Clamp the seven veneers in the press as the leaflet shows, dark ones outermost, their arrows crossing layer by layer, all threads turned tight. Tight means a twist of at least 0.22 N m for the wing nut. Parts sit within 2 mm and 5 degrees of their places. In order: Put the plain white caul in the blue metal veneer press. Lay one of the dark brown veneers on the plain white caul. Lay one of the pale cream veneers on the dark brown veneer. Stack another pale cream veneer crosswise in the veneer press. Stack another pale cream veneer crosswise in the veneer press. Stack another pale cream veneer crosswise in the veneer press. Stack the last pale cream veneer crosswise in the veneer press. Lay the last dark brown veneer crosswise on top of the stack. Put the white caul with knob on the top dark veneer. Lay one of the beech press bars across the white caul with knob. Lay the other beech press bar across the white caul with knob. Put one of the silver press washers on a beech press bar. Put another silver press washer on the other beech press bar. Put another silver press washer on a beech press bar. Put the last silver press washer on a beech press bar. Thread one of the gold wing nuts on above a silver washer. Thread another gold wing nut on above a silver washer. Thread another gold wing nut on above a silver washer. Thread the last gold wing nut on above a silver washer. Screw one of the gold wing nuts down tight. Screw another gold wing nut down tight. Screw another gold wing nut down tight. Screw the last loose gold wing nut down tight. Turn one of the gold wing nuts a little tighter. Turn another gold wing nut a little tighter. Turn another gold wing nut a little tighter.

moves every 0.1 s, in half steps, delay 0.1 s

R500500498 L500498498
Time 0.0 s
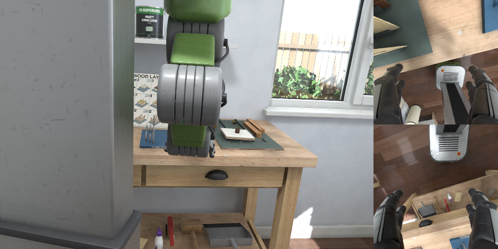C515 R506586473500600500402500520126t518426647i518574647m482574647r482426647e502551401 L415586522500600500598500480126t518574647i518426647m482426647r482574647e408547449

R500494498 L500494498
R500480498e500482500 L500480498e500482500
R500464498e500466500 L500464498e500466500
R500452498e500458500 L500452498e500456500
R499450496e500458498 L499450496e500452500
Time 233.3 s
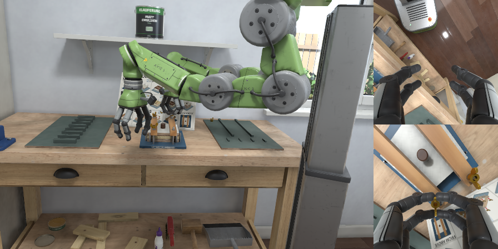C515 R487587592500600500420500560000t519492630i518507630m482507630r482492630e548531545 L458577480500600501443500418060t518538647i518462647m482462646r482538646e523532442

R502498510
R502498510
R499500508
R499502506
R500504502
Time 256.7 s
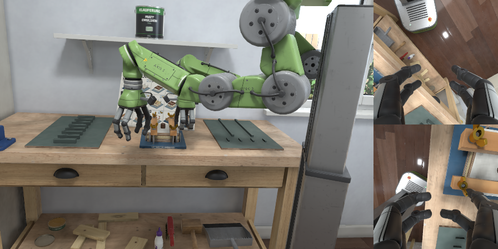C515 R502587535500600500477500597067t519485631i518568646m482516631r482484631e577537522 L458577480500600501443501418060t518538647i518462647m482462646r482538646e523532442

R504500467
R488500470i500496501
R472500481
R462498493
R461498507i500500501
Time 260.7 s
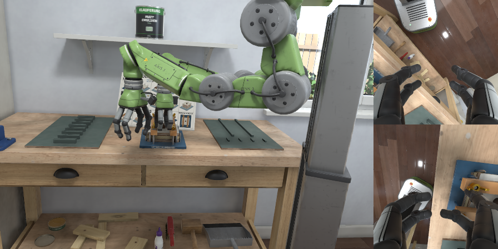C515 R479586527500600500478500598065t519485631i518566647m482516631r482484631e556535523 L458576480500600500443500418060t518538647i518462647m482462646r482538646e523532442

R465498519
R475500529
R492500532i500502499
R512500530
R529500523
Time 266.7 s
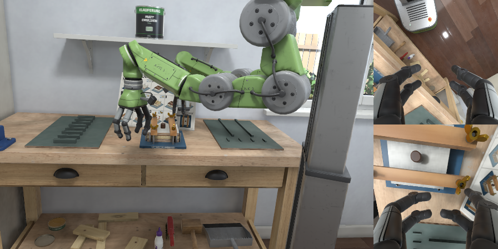C515 R498586584500600500477500597065t519485631i518566648m482516631r482484631e558535538 L458577480500600501443500418060t518538647i518462647m482462646r482538646e523532442

R505500462
R488500470500500500500
R472498481i500497501
R460498493
R455500508
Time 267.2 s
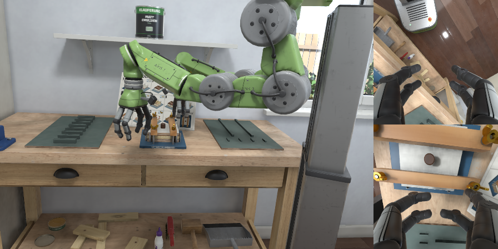C515 R495586577500600500479500598063t519485631i518563648m482516631r482484631e559534535 L458576480500600501443500418060t518538647i518462647m482462646r482538646e523532442

R463500523i500503499
R481500532
R500500533i500503499
R521498525i500504499
R537496516
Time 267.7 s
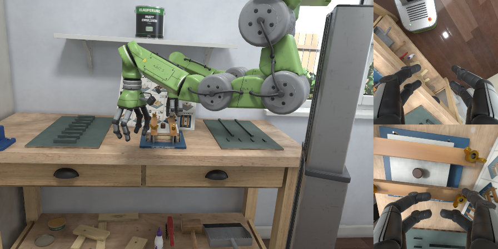C515 R490587583500600500477500597060t519485631i518561649m482516631r482484631e553534540 L457577480500600501444501417060t518538647i518462647m482462646r482538646e523532442

R543498500
R544498486
R534500474
R520500466
R500500465
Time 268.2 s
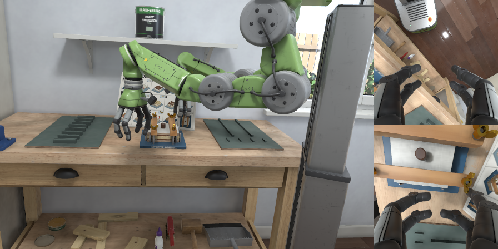C515 R500586580499600500477500597068t519485631i518569647m482516631r482484631e562535535 L458576480500600500443500418060t518538647i518462647m482462646r482538646e523532442

R483500473
R469500485
R461498497i500497501
R459498511
R466498524
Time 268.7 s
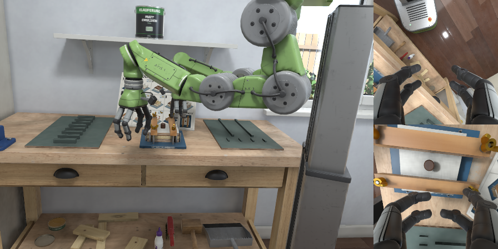C515 R492587578500600500478500598060t519485631i518561649m482516631r482484631e556534537 L458576480500600501443500418060t518538647i518462647m482462646r482538646e523532442

R484500533
R504500534
R525498524i500503499
R539498511
R544498496
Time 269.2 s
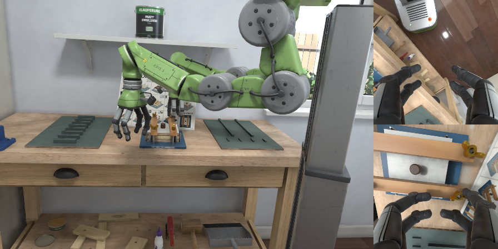C515 R493587584500600500477500597063t519485631i518563648m482516631r482484631e556533539 L458577480500600501444501417060t518538647i518462647m482462646r482538646e523532442

R544498484
R532500472
R516500465i500498501
R496500466
R479500473
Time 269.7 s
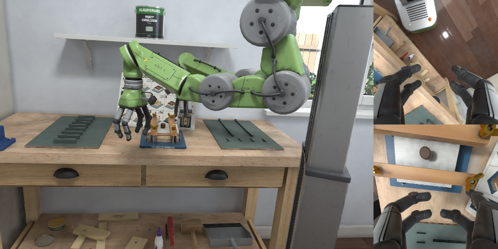C515 R499587578500600500478500597068t519485631i518569647m482516631r482484631e562534534 L458576480500600500443500418060t518538647i518462647m482462646r482538646e523532442

R465498488
R460498501
R462500515
R470500528
R488498533
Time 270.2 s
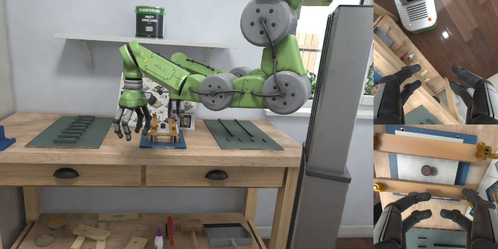C515 R491587579500600500478500598060t519485631i518560649m482516631r482484631e556533537 L458577480500600501443500418060t518538647i518462647m482462646r482538646e523532442

R508498531
R526498522
R540498509i500503499
R546498494
R543500482
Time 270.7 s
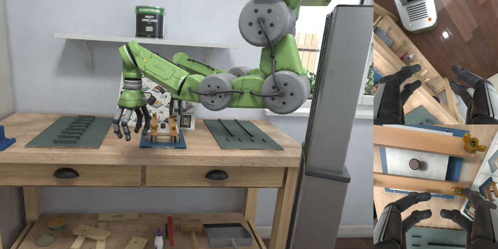C515 R496587584500600500477500597065t519485631i518566648m482516631r482484631e558533538 L458577480500600501443501418060t518538647i518462647m482462646r482538646e523532442

R529500470
R512500465
R492500467
R475500476i500497501
R463498488
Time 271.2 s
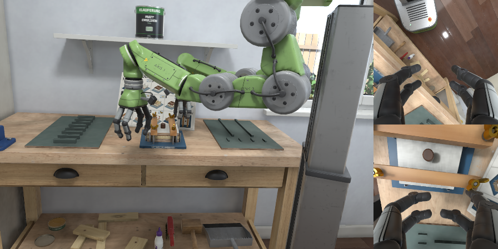C515 R497587577500600500478500598066t519485631i518567647m482516631r482484631e561533534 L458576480500600500443500418060t518538647i518462647m482462646r482538646e523532442

R460498503
R462500517i500501500
R473498529
R492498534i500503499
R512498530
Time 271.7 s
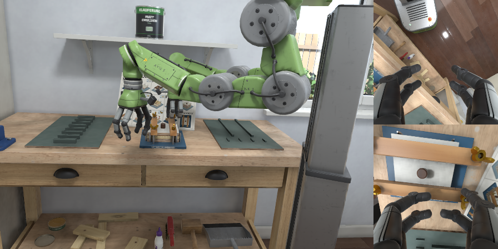C515 R489587582500600500477500597058t519485631i518559649m482516631r482484631e553532539 L458577480500600501444501417060t518538647i518462647m482462646r482538646e523532442

R530500521
R542500509
R548498493
R546494484i500499501
R533480490
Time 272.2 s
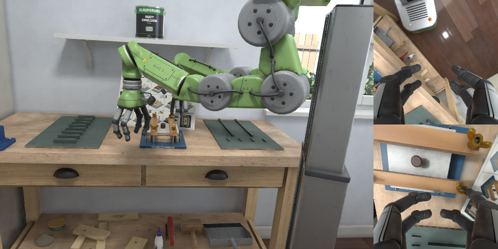C515 R497587583499600500476500597071t519485631i518572646m482516631r482484631e560533537 L457577480500600501444501417060t518538647i518462647m482462646r482538646e523532442

R518464499i500490503
R508472501i500489503
hold
R500498498
hold
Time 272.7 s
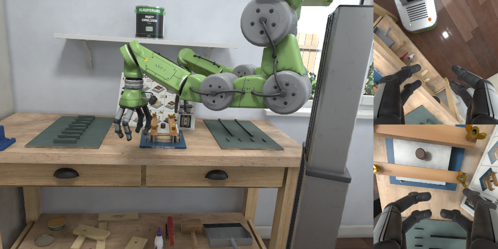C515 R499582583500600500477500597062t519485631i518563649m482516631r482484631e560530537 L458577480500600501443500418060t518538647i518462647m482462646r482538646e523532442

R496498499
R477498496
R452496494
R431494492
R421492492
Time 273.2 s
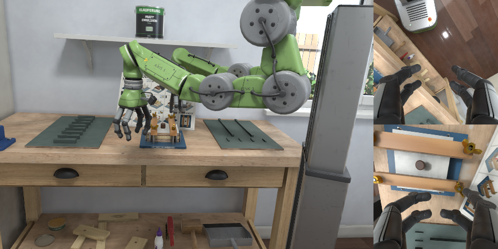C515 R489582582500600500477500597062t519485631i518563649m482516631r482484631e553529540 L458576480500600501443500418060t518538647i518462647m482462646r482538646e523532442

R431494492
R450496491
R477508486
R496518480
R502522475
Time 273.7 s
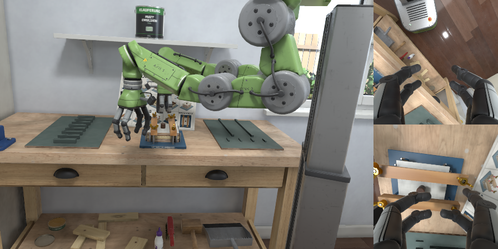C515 R478583580501600500478500597062t519485631i518563649m482516631r482484631e544527542 L458577480500600501443500418060t518538647i518462647m482462646r482538646e523532442

R493516475
R480510479
R467502488
R464500500
R464498515
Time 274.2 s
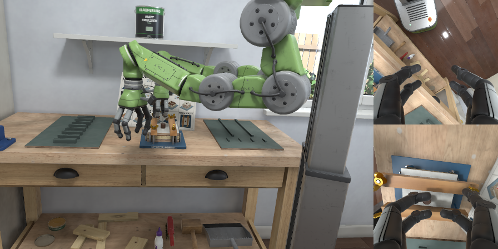C515 R472586575500600500478500597059t519485631i518560649m482516631r482484631e541528541 L458577480500600501443500418060t518538647i518462647m482462646r482538646e523532442

R474498525
R489498530
R509498529
R525498524
R537498512
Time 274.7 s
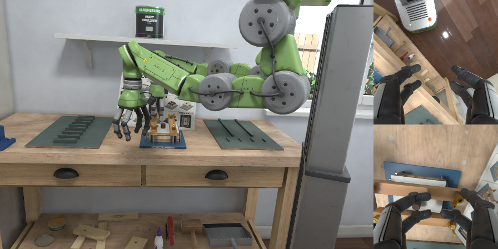C515 R469586582500600500477500597059t519485631i518559649m482516631r482484631e538526545 L458577480500600501443501417060t518538647i518462647m482462646r482538646e523532442

R544498498i500502500
R542500482
R533500472
R518500466i500495501
R500500465
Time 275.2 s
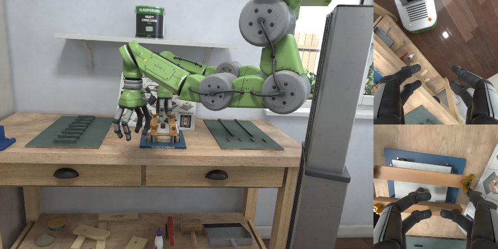C515 R478586579499600500477500597066t519485631i518567648m482516631r482484631e545529542 L458576480500600500443500418060t518538647i518462647m482462646r482538646e523532442

R481498473i500496501
R469500483i500497501
R461500497
R459498509
R468496524
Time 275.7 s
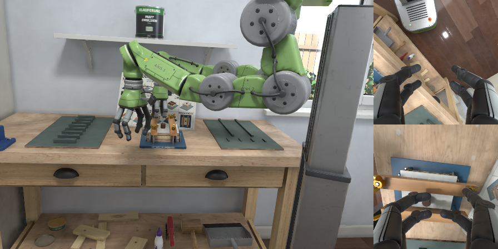C515 R470587576500600500478500598060t519485631i518560650m482516631r482484631e539527542 L458577480500600501443500418060t518538647i518462647m482462646r482538646e523532442

R483498531i500502500
R504498532i500502499
R521498527
R535498514
R543498500
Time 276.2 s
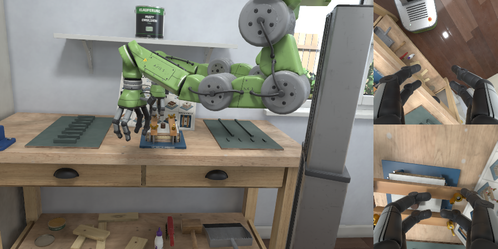C515 R470587582500600500477500597058t519485631i518559650m482516631r482484631e537526545 L458577480500600501443501417060t518538647i518462647m482462646r482538646e523532442

R542498486i500501500
R536500475
R523500467
R506500464
R484500470
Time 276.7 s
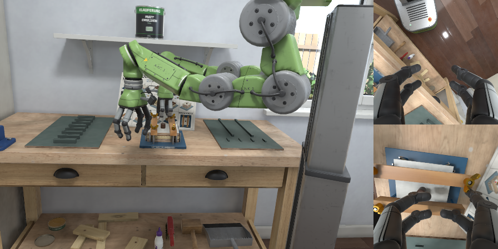C515 R478587578499600500477500597066t519485631i518567648m482516631r482484631e546528541 L458576480500600500443500418060t518538647i518462647m482462646r482538646e523532442

R470500479i500497501
R462498493i500497501
R461498507
R465498521
R479498530
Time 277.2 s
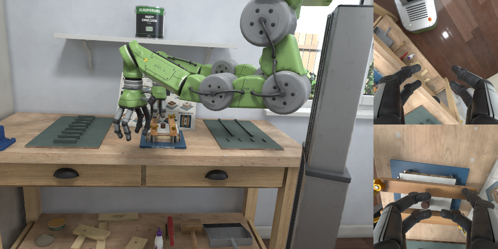C515 R469587577500600500478500597059t519485631i518560650m482516631r482484631e538526543 L458577480500600501443500417060t518538647i518462647m482462646r482538646e523532442

R498498533i500502500
R515498528i500502499
R531498517
R541498505i500503499
R543498490
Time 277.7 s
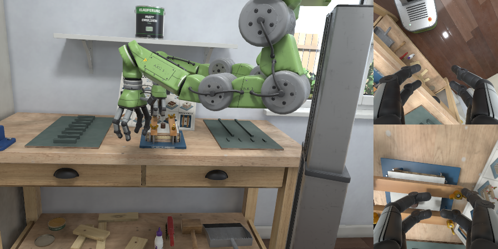C515 R471587583500600500477500597061t519485631i518562649m482516631r482484631e538526545 L458577480500600501443501417060t518538647i518462647m482462646r482538646e523532442

R539498479
R527500469
R510500466
R492500469
R475500476
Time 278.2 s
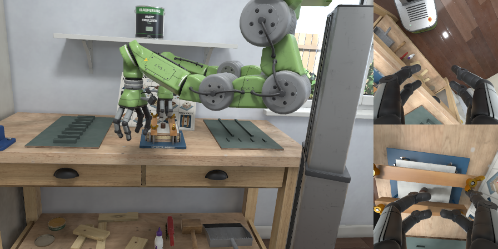C515 R478587577500600500478500597067t519485631i518568648m482516631r482484631e546528540 L458576480500600500443500418060t518538647i518462647m482462646r482538646e523532442

R463500488i500497501
R455500500
R460498517
R472498527
R492498532
